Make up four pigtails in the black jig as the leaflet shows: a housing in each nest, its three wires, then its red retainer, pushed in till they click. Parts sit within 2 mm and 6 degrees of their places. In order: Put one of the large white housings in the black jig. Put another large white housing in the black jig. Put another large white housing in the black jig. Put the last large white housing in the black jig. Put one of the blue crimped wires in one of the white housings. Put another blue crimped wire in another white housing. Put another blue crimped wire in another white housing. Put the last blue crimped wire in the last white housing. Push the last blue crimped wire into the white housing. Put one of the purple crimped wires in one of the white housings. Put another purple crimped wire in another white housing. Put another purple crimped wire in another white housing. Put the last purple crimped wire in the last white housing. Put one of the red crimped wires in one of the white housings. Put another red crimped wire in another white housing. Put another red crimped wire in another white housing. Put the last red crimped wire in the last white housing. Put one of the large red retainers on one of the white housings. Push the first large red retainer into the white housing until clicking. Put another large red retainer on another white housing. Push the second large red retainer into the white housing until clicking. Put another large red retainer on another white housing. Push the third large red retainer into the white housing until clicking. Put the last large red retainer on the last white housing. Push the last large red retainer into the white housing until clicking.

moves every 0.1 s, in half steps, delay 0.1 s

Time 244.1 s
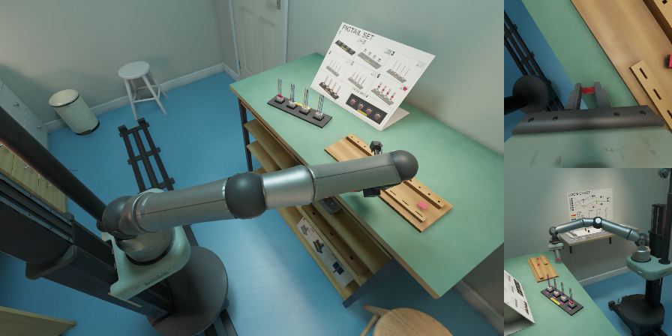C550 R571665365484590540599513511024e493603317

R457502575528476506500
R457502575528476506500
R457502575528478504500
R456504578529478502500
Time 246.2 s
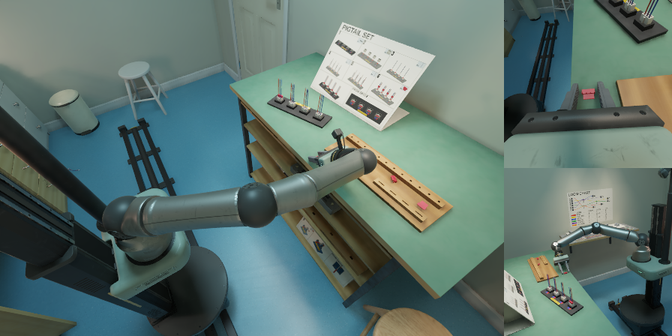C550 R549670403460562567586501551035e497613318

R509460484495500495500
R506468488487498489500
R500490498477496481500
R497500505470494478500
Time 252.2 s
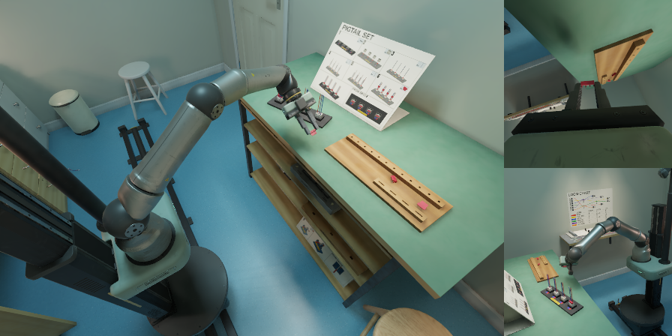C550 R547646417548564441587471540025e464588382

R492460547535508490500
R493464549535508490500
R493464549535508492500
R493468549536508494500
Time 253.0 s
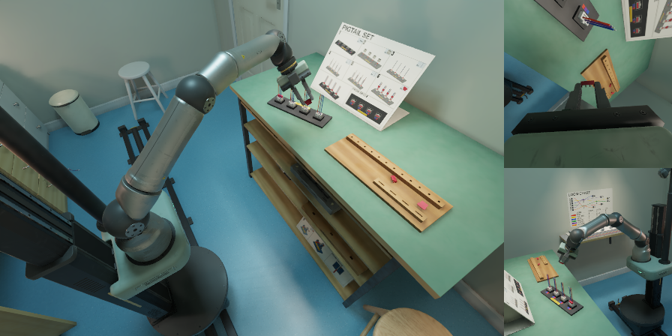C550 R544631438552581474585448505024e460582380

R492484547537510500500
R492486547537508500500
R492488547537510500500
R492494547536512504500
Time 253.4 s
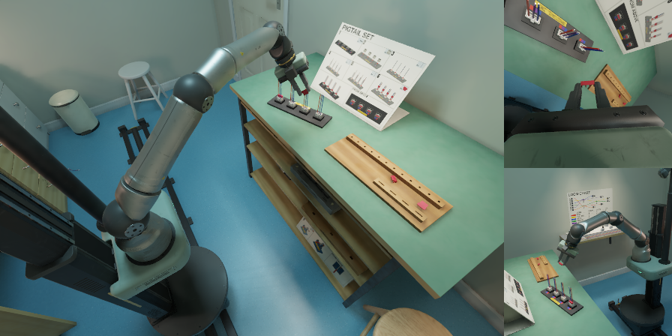C550 R542628449551586494585449484024e460580379

R493500549534510507500
R492502547534510507500
R490502547534512507500e510502492
R491504549535512509500
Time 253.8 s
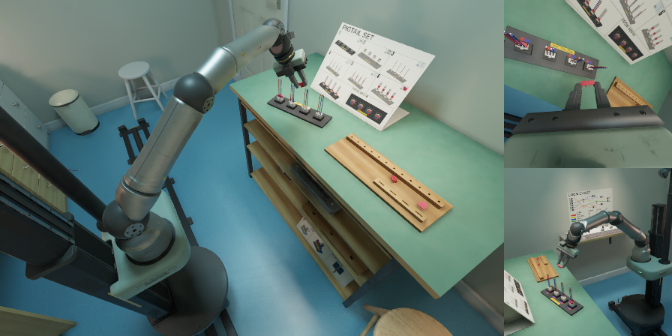C550 R540627460547587512584460464024e461581378

R493510549535514509500
R491514549533514511500
R491520551532514513500
R493524551532514513500
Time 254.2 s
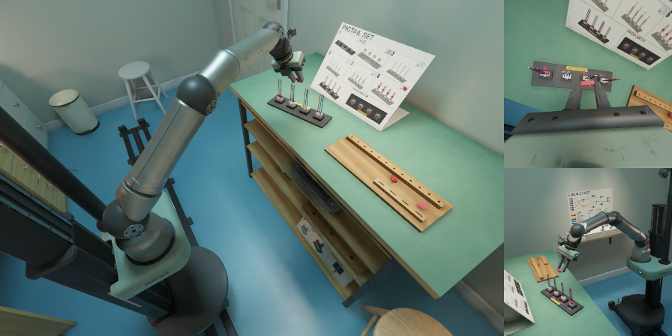C550 R538630470543585530582478447024e463583378

R491526549530514514500
R491536541522512516500
R495552532510510516500
R498562517499506513500
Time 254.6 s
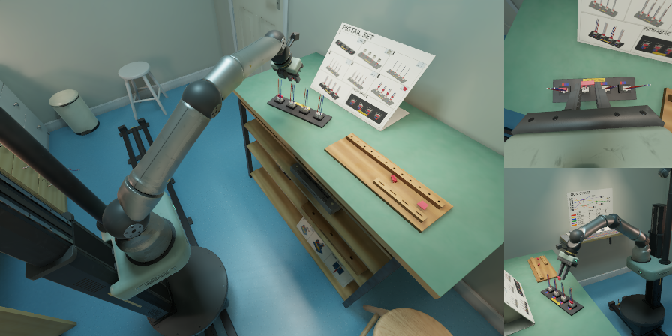C550 R536637480537583541577498436024e466589381

R497568505494502510500
R498570498495500505500
R500570498
R499558496
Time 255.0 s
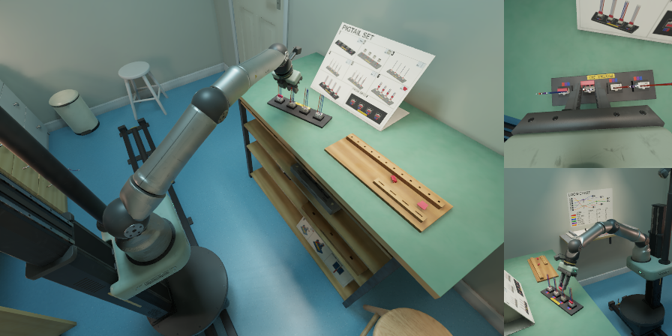C550 R536652482532587538576500435024e468594384

R499540496
R498520498
hold
R500500500
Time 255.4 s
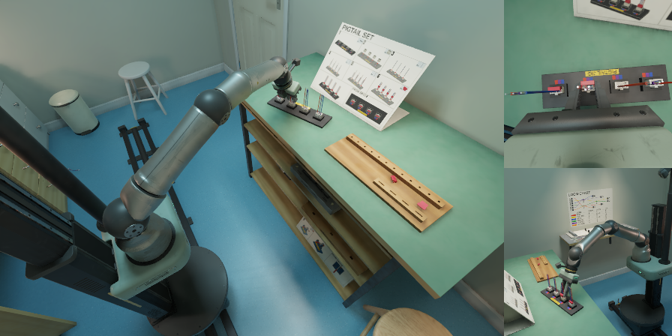C550 R536660481532587538576500435024e469595383

hold
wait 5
R495502497498500500500
R492504494
R495504495498498500500
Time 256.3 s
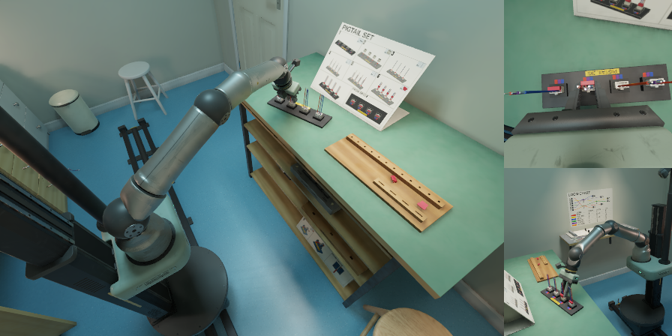C550 R535660481532587538576500435024e468594383

R499506496
R500508500
R500508500
R500506500
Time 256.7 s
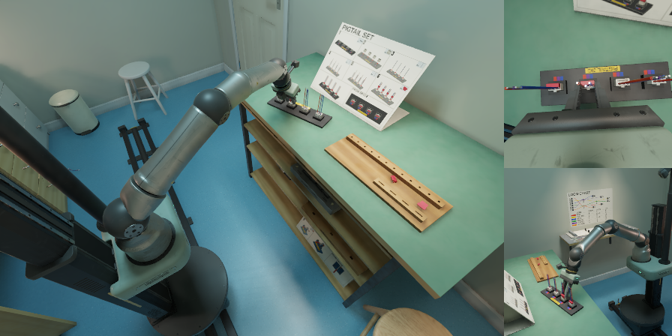C550 R535662480532587537577500436024e469594383

hold
hold
R500502500500502500500
R500502500500502502510
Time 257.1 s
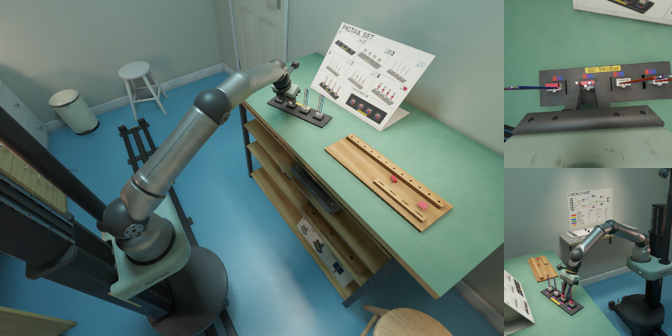C550 R535662480532587537576500435024e469594383

R500502500500500502507
R500500500500500500500
hold
hold
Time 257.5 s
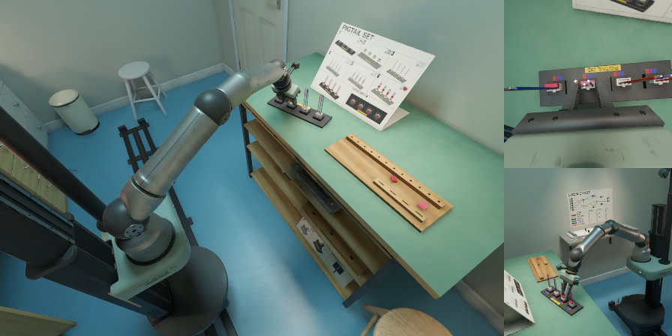C550 R535662480531587537576500435031e469595383

R505498505
R508496510
R509496512
R508494510
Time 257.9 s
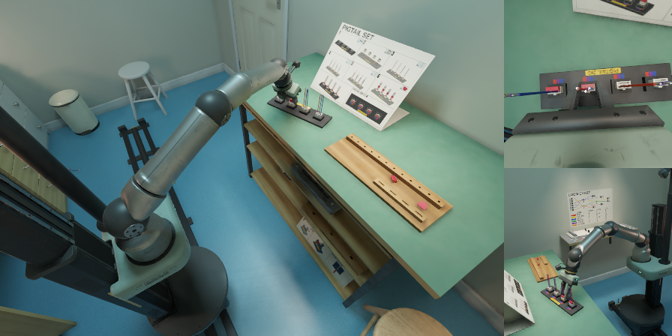C550 R536662482531587537576500435031e469597385

R508496506
hold
hold
R500498500500500500469
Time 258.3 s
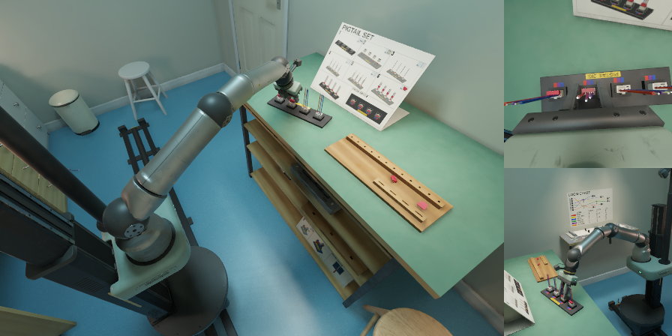C550 R537661483531587537576500435031e469599386

hold
hold
hold
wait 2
R500510500
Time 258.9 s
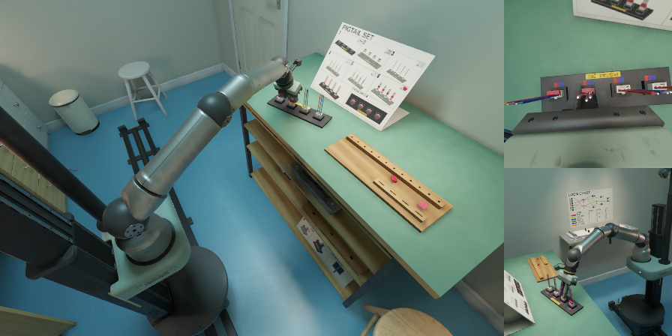C550 R537661483531587537576500435024e469599386

R500518502
R500528500
R500534500
R500524500
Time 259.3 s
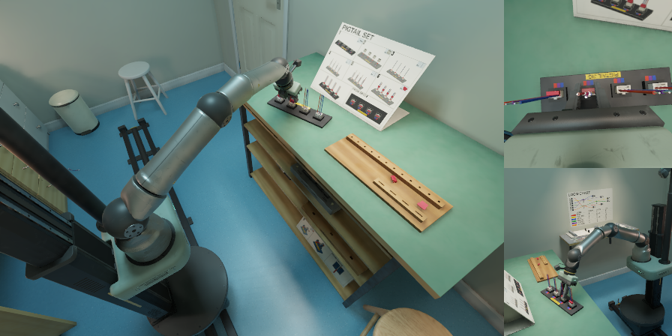C550 R537662483533586539576500435024e469599386

R500512500
R498502500
R498494500
hold
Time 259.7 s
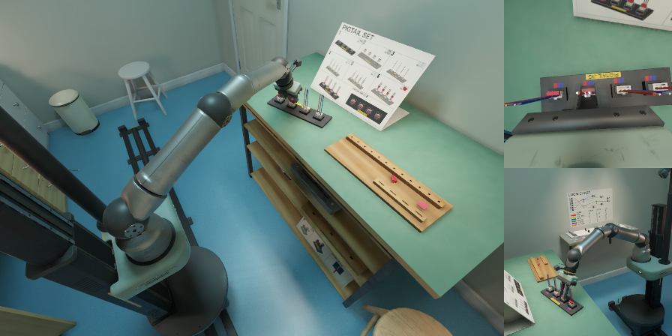C550 R537661483532587537576500435024e469599386

R500494498
hold
hold
hold
R498502500
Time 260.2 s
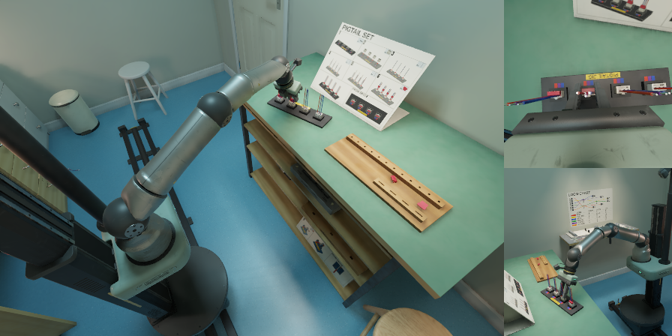C550 R537661483531587537576500435024e469599386

R498504500500500500510
R500504500500500500508
R500502498
hold
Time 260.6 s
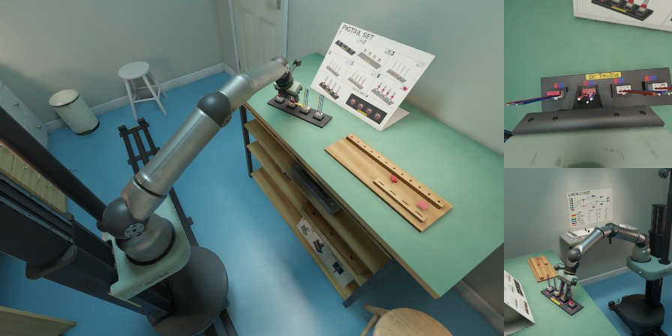C550 R537661483532587537576500435034e469599386

R500500500
hold
hold
hold
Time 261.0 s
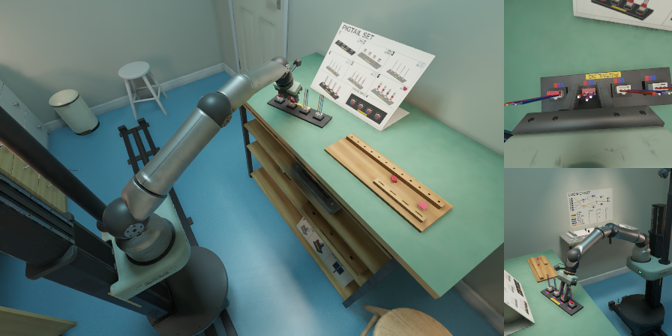C550 R537661483532587537576500435032e469599386

hold
hold
R488486484
R478474466498498498500
R489476449495490489500e493436452
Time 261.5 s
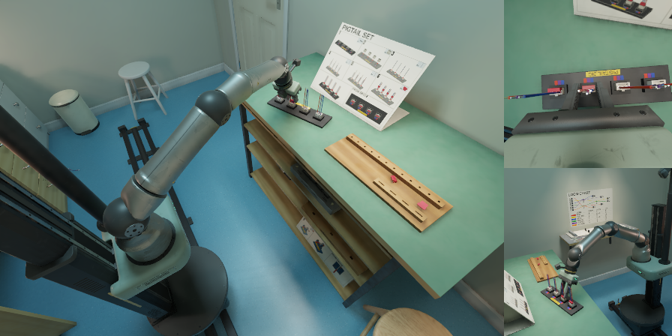C550 R535658479532587537576499436032e468592382

R507490441491482479500e497442449
R519496438488478476500
R522498442488476476500
R524504443488476476500
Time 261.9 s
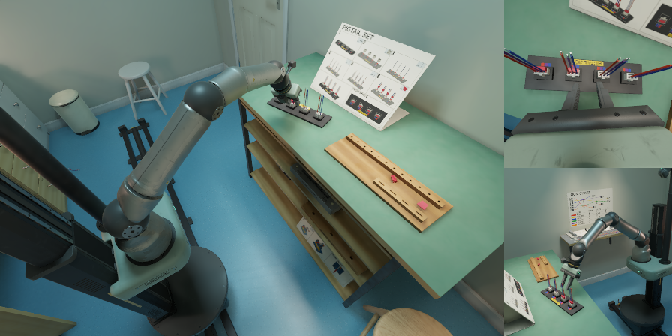C550 R538657466541584536584481449032e467581372

R524502441488476474500
R524502441484478475500
R526500443482478475500
R528500444482480475500
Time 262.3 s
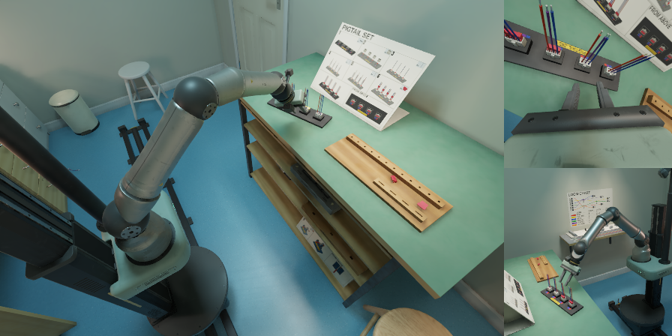C550 R543657454550579535586460468032e464575366

R528502442482482475500
R527500445480480476500
R528500444478480476500
R532502444478482476500
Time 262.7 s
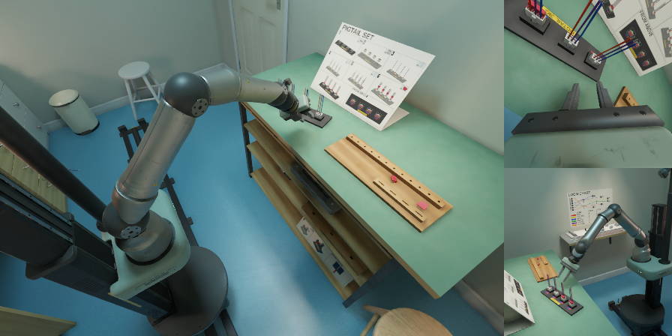C550 R549657441559574532580441488032e461571363

R533502447476482477500
R534500449475484479500
R535502447475484479500
R537502447473484479500
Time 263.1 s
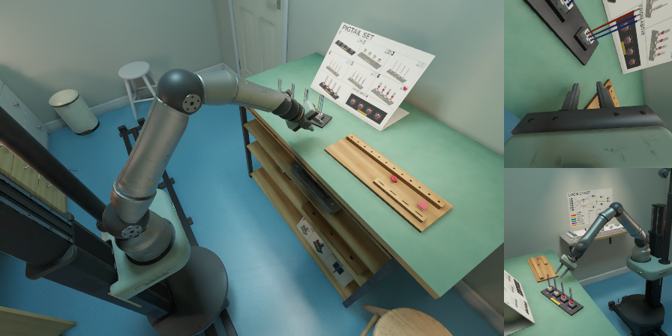C550 R557658429567568528569428511032e458569364

R538500448473484481500e499502504
R538500448474484483500e502502502
R537502447472486484500e505504503
R536502449468486485500
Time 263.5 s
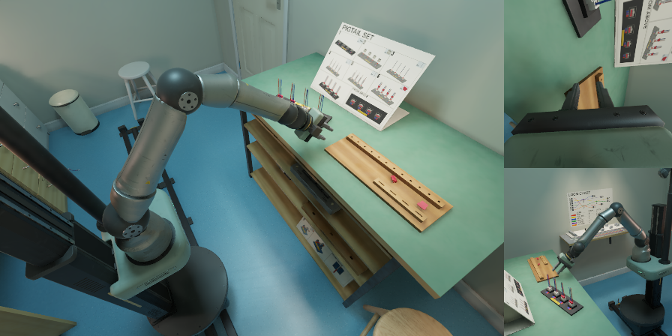C550 R565658417573564522556425534032e458569365

R538502448468486487500
R539502446468486487500
R537502447469484489500
R538500450469484491500
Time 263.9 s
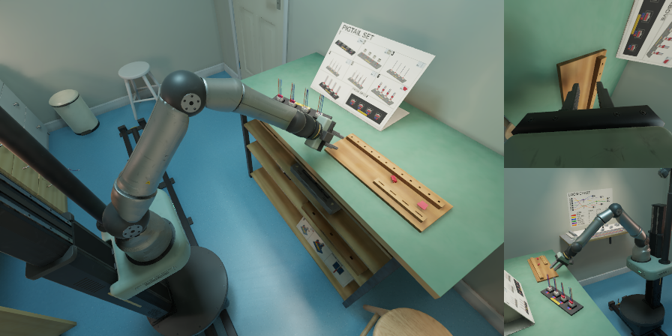C550 R573659406577562515543431558032e461571364

R544500449468484493500
R544502451468484493500
R546502451468486495500
R547502453466486495500
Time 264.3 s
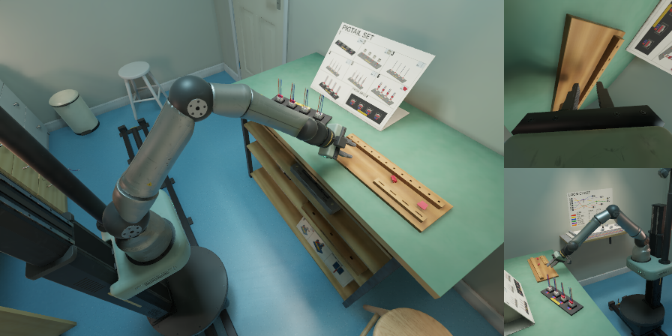C550 R583659395579561510532447578032e466574362

R547502453467484497500
R545500455467482499500
R547502453467482501500
R548502456468482503500
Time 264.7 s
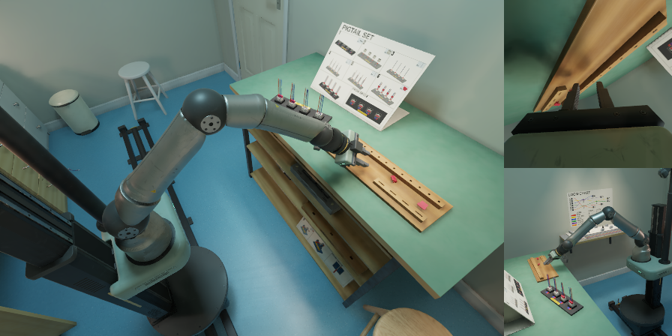C550 R593660384578562504521468593032e474578353

R550502456468482505500
R548502456468480505500
R544502457470482505500
R536502467476486503500
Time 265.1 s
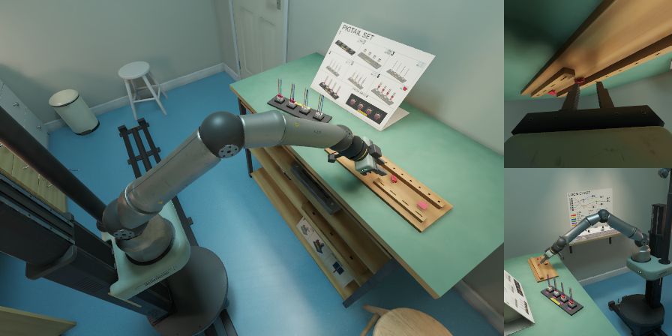C550 R604660375575566499508492599032e483585342

R524502478484490502500
R512500489492494502500
hold
hold
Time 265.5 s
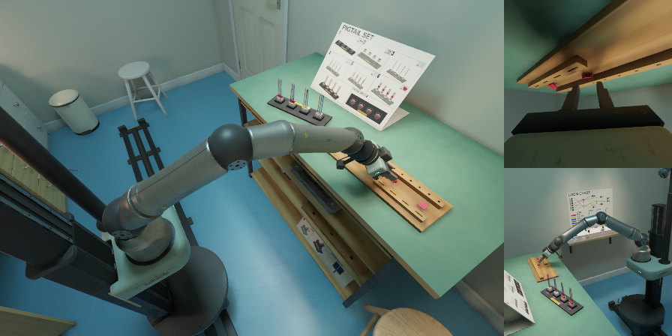C550 R607660371574567498504499600032e486589339

hold
hold
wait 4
R508514498
R514530499500500498500
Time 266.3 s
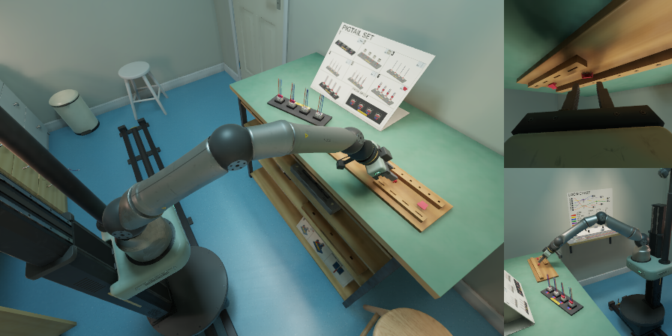C550 R607660372574567498504499600032e486589339

R514532499
R511522502
R506512499
hold
